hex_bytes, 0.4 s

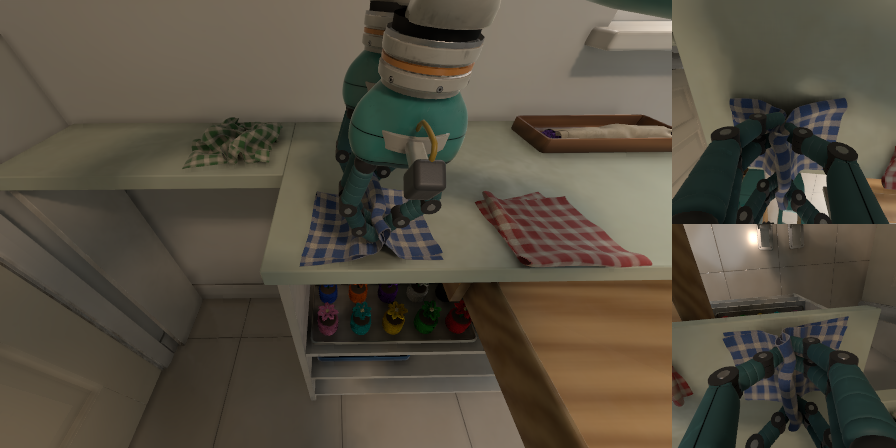R 50 197 203, -6 100 7, -100 -6 1, 0, tips 0 -6 142, 12 9 145, -12 10 145. L 46 197 297, -6 100 -5, 100 6 0, 0, tips 0 4 142, 12 -7 145, -12 -8 145. Base. Head 0 44. Camera 1044, 0 69 72, 100 0 0

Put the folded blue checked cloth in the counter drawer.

7F28116BA8298077E1FFF80080D7F88008008008008008007EE7E66BC7D87FA7F4FFF800800800800800800800800800800800800800800
